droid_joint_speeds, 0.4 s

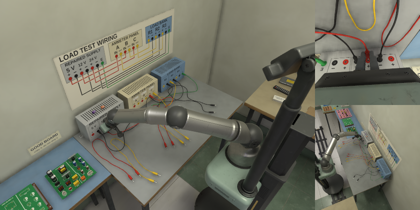R joints -50 63 -35 64 22 35 23, 717 356 860, 50 0 -86, 0 100 0, 10. Torso joints 490. Base. Camera -112 799 1868, 51 -54 -67, -73 -68 -1

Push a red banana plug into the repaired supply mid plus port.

[0.07, 0.06, 0.02, -0.15, 0.00, 0.09, 0.00, 1.00, 0.000, 0.000, 0.000, 0.000]
